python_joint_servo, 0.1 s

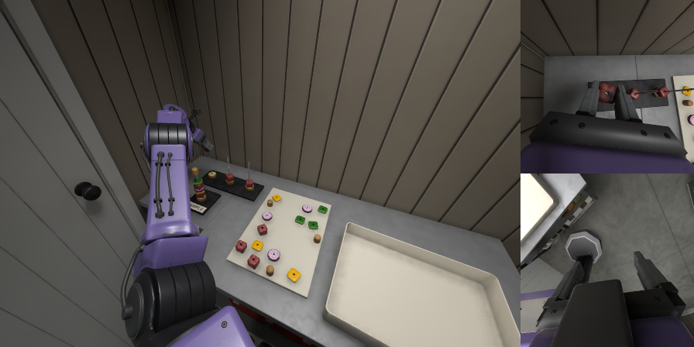R joints 170 74 46 104 43 164 135, 374 -403 356, 0 0 -100, 0 -100 0, 94. L joints 146 55 -61 43 66 -71 126, 363 856 192, 57 17 -81, 29 -96 0, 31. Torso joints 747. Base. Head 55 36. Camera 101 71 619, 46 66 -59, 82 -58 0
right.servo_j([2.965, 1.299, 0.795, 1.823, 0.742, 2.858, 2.354])
right.gripper.move(0.094)
left.servo_j([2.547, 0.963, -1.073, 0.754, 1.144, -1.244, 2.201])
left.gripper.move(0.031)
torso.move(0.747)
base.move(0.000, 0.000, 0.000)
head.move(0.957, 0.632)

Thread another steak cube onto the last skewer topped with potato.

right.servo_j([2.964, 1.298, 0.797, 1.823, 0.743, 2.857, 2.355])
left.servo_j([2.486, 1.012, -1.006, 0.781, 1.140, -1.160, 2.111])
left.gripper.move(0.028)
head.move(0.955, 0.631)
